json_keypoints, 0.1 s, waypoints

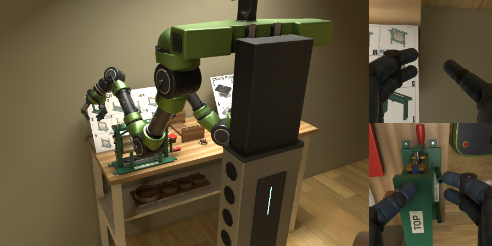R 473 76 236, -4 0 -100, -100 -7 4, 29, tips 0 -24 145, 12 22 146, -12 23 147. L 609 398 233, 32 12 -94, 0 99 12, 30, tips 0 24 146, 12 -23 147, -12 -23 147. Base. Camera -869 689 840, 81 -42 -40, -46 -89 1
{"right": {"points": [478.3, 76.4, 356.0, 497.7, 77.5, 235.0, 448.3, 74.2, 237.2], "thumb": [0.0, -23.8, 145.1], "index": [11.5, 22.4, 146.3], "middle": [-11.5, 23.1, 146.7]}, "left": {"points": [570.6, 383.8, 345.5, 608.6, 422.2, 235.6, 608.7, 373.1, 229.6], "thumb": [0.0, 23.8, 145.7], "index": [11.5, -22.9, 146.6], "middle": [-11.5, -22.7, 146.7]}, "base": [0.0, 0.0, 0.000]}

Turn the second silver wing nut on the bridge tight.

{"right": {"points": [478.4, 70.2, 359.4, 498.6, 72.4, 238.5, 448.1, 68.3, 240.6], "thumb": [0.0, -24.4, 145.3], "index": [11.5, 22.2, 146.2], "middle": [-11.5, 22.9, 146.0]}, "left": {"points": [570.8, 385.4, 345.0, 608.6, 423.2, 234.9, 608.7, 375.2, 229.0], "index": [11.5, -23.3, 146.5], "middle": [-11.5, -22.3, 146.6]}, "base": [0.0, 0.2, 0.001]}
